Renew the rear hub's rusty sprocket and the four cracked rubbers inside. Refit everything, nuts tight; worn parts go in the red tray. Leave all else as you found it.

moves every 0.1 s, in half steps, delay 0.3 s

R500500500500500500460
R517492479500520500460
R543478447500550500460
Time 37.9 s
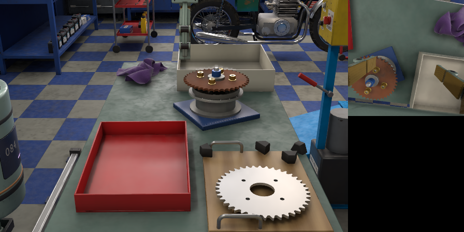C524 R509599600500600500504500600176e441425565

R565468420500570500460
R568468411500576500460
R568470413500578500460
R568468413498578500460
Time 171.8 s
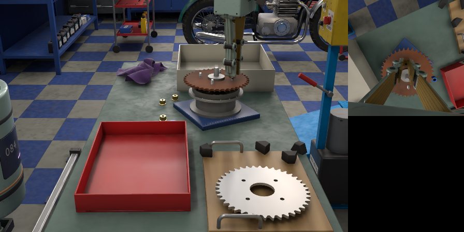C524 R543600565500600500447500415016e459433545

R429496511500576502500
R427508511500580502500
R425510511501580504500
R427512509501580504500
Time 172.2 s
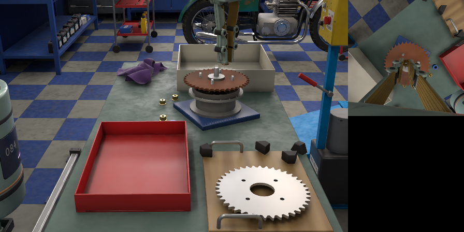C524 R536592566501600500425501434016e451427545

R429520511501582504500
R431522510500582502500
R431524510500580502500
R429526511500580502500
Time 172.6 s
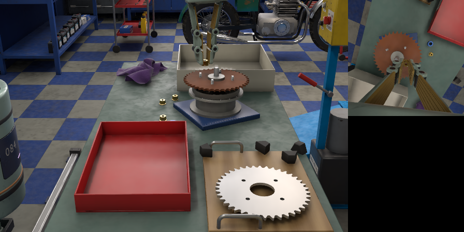C524 R521594568501600500401501485016e444422546

R435532510501580504500
R441540509503582504500
R449546508502580502500
R454554507500582502500
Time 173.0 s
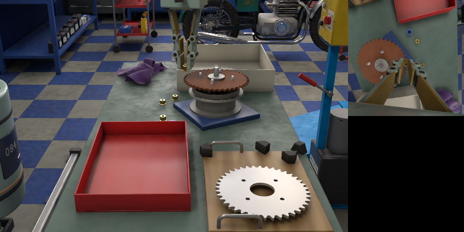C524 R504600571501600499413502549016e438420549

R460558504500580502500
R468568505500570502500
R472572504502556500500
R482578503502536500500
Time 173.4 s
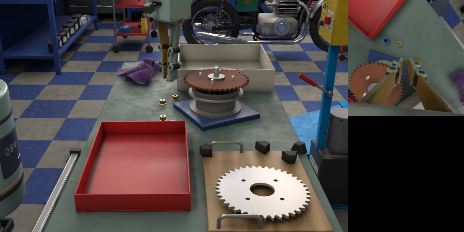C524 R495609572501600500447501585016e440421552

R492578501500516500500
R498566500500504500500
R500544500500500500511
R500518498
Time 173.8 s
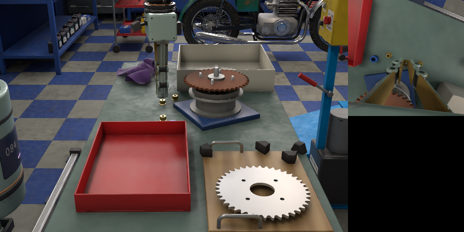C524 R489625573500600500487500599016e453432559

hold
hold
R500500500
hold
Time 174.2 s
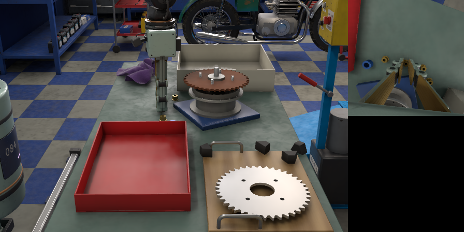C524 R489633573500600500487500599018e458436561

hold
R500492500
R505458495
R510418488502500500497
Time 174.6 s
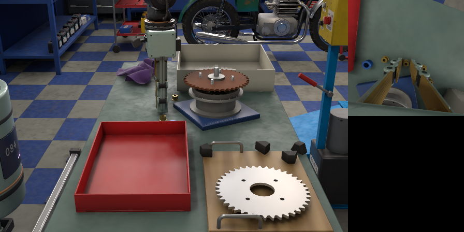C524 R489633573500600500487500599027e458436561

R521396479508500501500
R530404471515500504500
R535428466521498507500
R536446468527498508500
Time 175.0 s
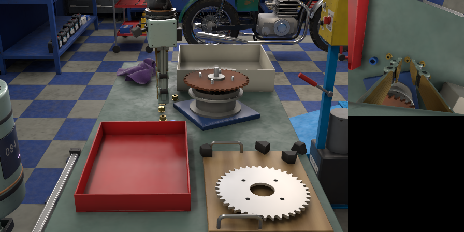C524 R491620571501600502487498599027e448427554

R534456471529498508500
R539456466531498507500
R544456459535498507500
R554460454540498508500
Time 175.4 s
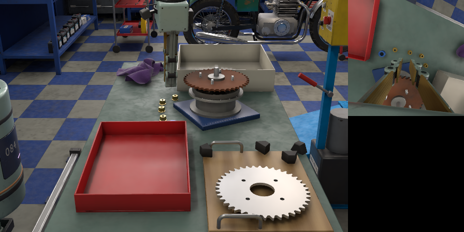C524 R498607564496598518486481597024e444421538

R559464449542498508500
R563468446544498508500
R568476441546498509500
R574484439550498509500
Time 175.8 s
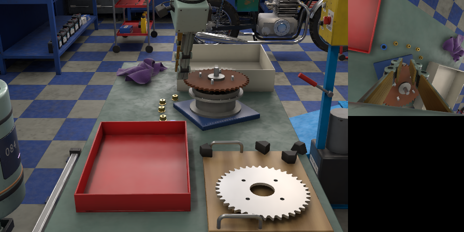C524 R508598555490590542486457589024e450424521

R574496440552498508500
R567506446552500508500
R562514452550500509500
R553520462548500507500
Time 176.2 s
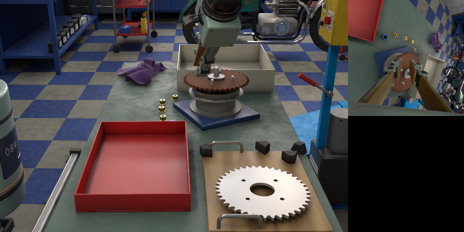C524 R520594545485575565488434574024e462434506

R544530471545500505500
R538536480545502505500
R532544487543502506500
R524558496541502506500
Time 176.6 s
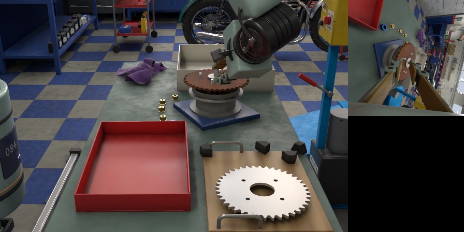C524 R533597535479547586491412546024e484462483

R516572510537502507500
R510560513527504506500
R503530508
R498506502504502499500
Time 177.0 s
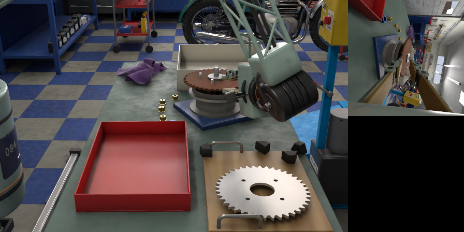C524 R539608534477521595495402521024e499490474

hold
R500502500
hold
hold
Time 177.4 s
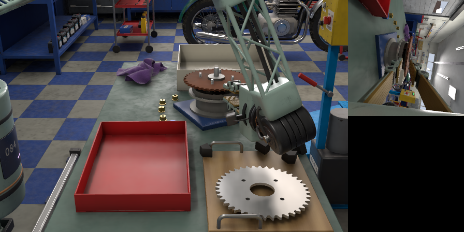C524 R539612535478515596496401514024e502497473

R497502519
R491502538
R489502550
R490498544
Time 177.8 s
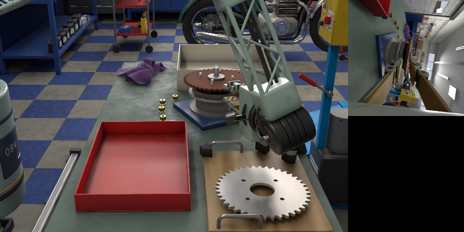C524 R539612535478515596496401514024e502497473

R494486525
R498474510
R500466500
R500466502
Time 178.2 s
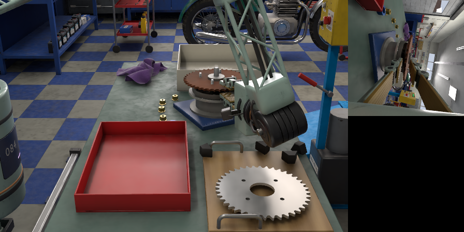C524 R537611545478515596497401514024e502494479

R499468506
R498476512
R495488521
R492498529
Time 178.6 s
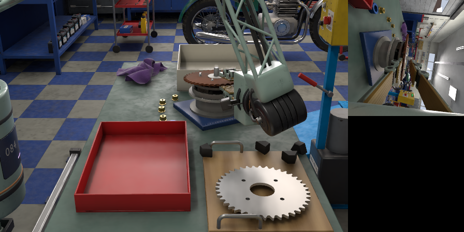C524 R537605545478515596496401515025e500489480

R493504533
R493506533
R494504525
R496502515500500500475
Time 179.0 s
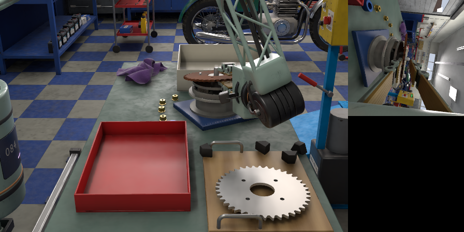C524 R536604549478516596496401515025e500487483

R499506506496500501500
R499512506492500499500
hold
hold
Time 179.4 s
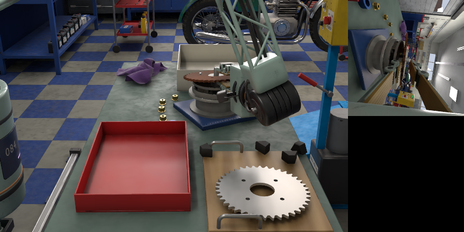C524 R535605552478517596496401517013e500487485

hold
R498492502519500503500
R500480502533500507500
R500462502531500507500
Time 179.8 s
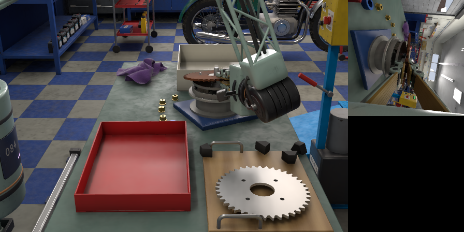C524 R535606553478520596496402519005e500485485

R498452502
R498462500
R498480498
R500492500
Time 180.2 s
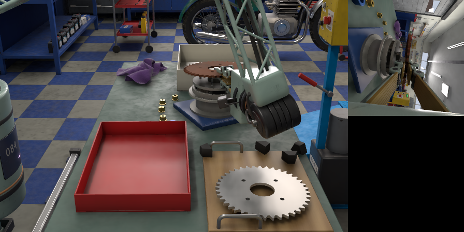C524 R536602553478505597499400505005e503493484

hold
R500492500
R493486493
R485476484
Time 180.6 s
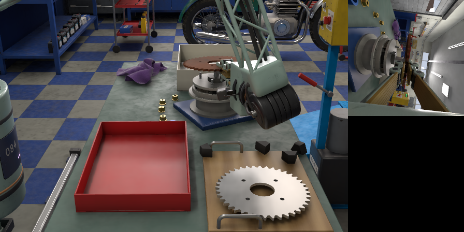C524 R535599553478506597498400506005e501488484

R468470462502504502500
R451470445498506500500
R434472425494506501500
R427478416492504501500
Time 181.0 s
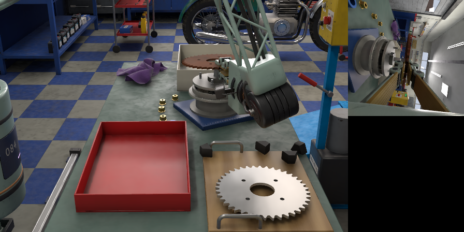C524 R533596550479507598499400507005e498484482

R424484410494502501500
R424488410496502499500
R424494412496502499500
R422496412496502501500
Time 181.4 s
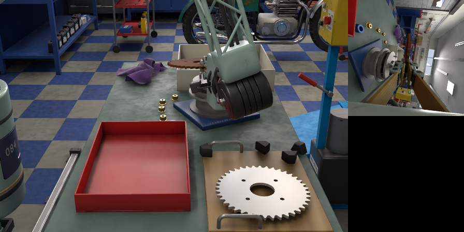C524 R518592533486516598499401516005e486471469

R422502412496502501500
R422506410496504501500
R424510412494504501500
R424516412494504501500
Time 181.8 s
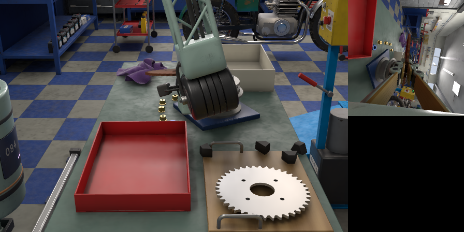C524 R503592515490524597498403524005e473463456

R425524414494504499500
R429534418492504499500
R439548432490506499500
R456562450488506500500
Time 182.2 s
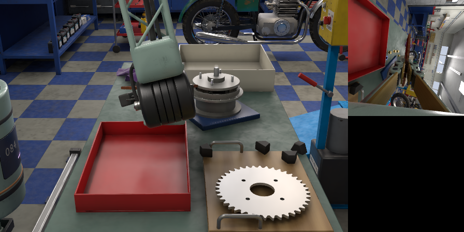C524 R490595500494531595499405531005e463459446

R476570473494504501500
R490568489
R500560498
R500550500
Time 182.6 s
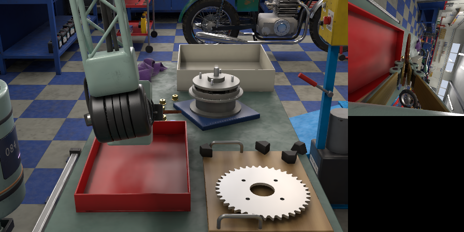C524 R479606487501541591500409541005e453458435

R500536498
R500530498498500498518
R499522490490500499500
R499518482480500501528
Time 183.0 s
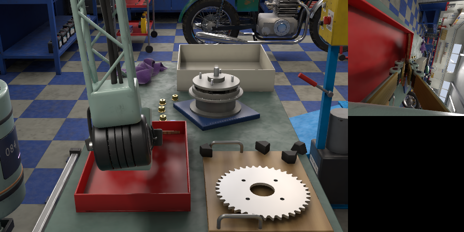C524 R478620487500541591500409541005e459470428

R500518474476500500500
R502518471474500500500
R500518470476500500500
R500518470478500501500
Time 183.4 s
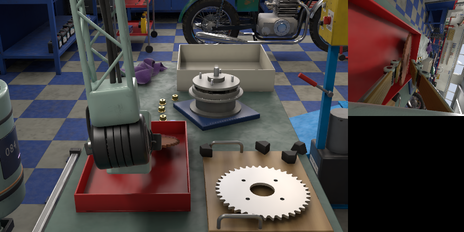C524 R478624485500549587500413549034e458469429

R500518472480500501500
R502516471482500501500
R500506470488498500500
R499496468492498501500
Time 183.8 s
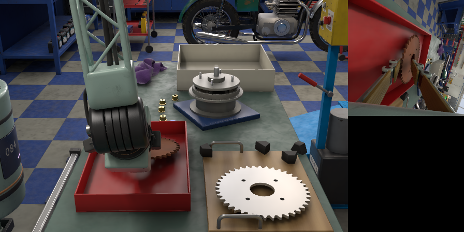C524 R478629478500562578500422562035e455462433

R499490466496500501500
R500488470
R501494480
hold
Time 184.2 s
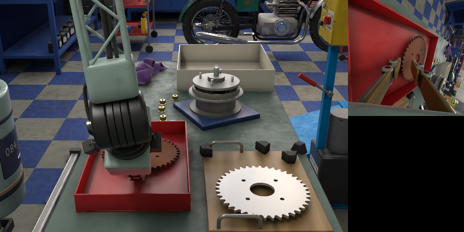C524 R478629472500567574500426567034e453460433

hold
hold
R510470515489496496500
R521440529476490491532
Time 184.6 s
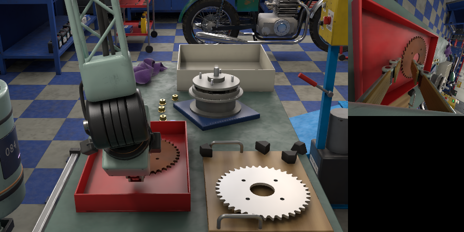C524 R478628469500567574500426567034e452459432

R532426552470488490500
R540436567473490492500
R548448580477490493500
R548450590481492493500
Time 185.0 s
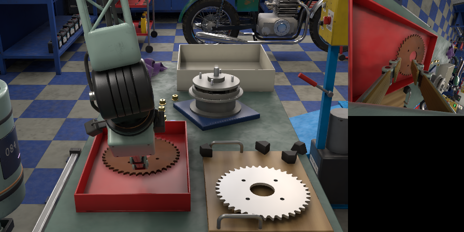C524 R482619475500576565493435576045e449445447

R550458590485492494500
R550460592487492494500
R550464592487494494500
R548466594487494496500
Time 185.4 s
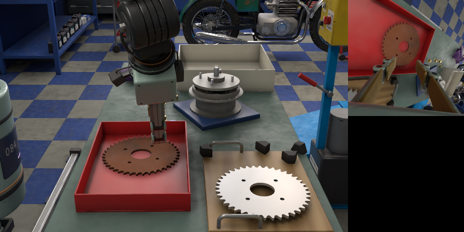C524 R492609492499585552485448584066e447431473

R548468594487494496500
R552470593489494496500
R549472596489494494500
R550474594489492494500
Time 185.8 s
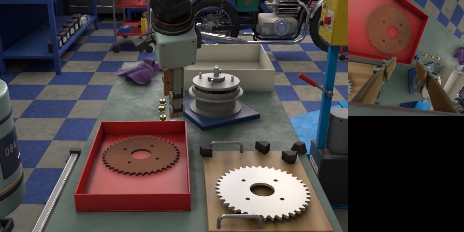C524 R502602511499591542479459589066e445424494

R551474598487492496500
R551476596487494496500
R549480596487494496500
R549480596487492496500
